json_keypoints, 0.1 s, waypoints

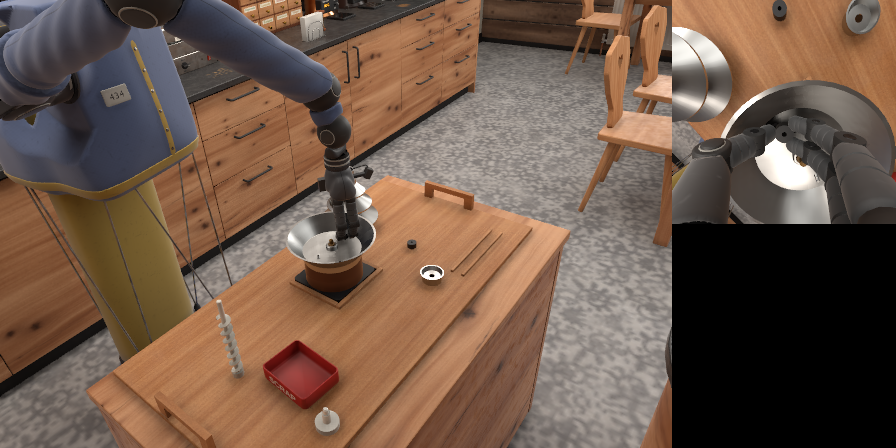R 707 79 134, 1 0 -100, 71 -70 1, 13, tips 0 -21 176, 15 15 178, -15 14 177. Base. Camera 1296 -820 863, -47 69 -55, 85 52 -8
{"arm": {"points": [706.0, 79.0, 253.7, 695.4, 90.6, 133.6, 719.1, 67.3, 133.8], "thumb": [0.0, -21.4, 176.0], "index": [15.2, 14.7, 177.9], "middle": [-15.2, 13.9, 177.4]}, "base": [0.0, 0.0, 0.000]}

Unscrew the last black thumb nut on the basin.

{"arm": {"points": [706.4, 79.3, 255.6, 698.3, 81.5, 135.5, 717.7, 76.3, 135.7], "thumb": [0.0, -14.4, 173.6], "index": [15.2, 7.2, 175.0], "middle": [-15.2, 9.3, 176.1]}, "base": [-0.1, 0.0, 0.000]}
